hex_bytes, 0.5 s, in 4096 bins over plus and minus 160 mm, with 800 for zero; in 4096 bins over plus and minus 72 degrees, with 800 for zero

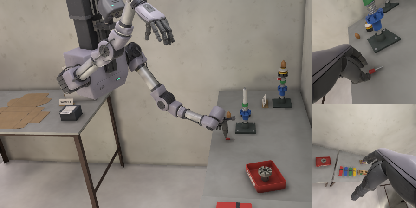R -38 371 1302, 0 100 0, 76 0 -65, 96, tips 15 -12 123, 26 105 124, 5 106 125, -16 106 122, -40 102 103. L 271 1126 1788, 12 99 -2, -16 0 -99, 26, tips 15 -26 125, 22 -67 126, 5 -67 125, -11 -40 66, -27 -38 59. Base. Camera 1912, -6 44 90, 99 13 0

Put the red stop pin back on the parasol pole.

8008008008008008000008008008008008008008008008008008008008008008008587FA9417FF7F481CCA68017C88057F684380680082C800800800800800800800800800800
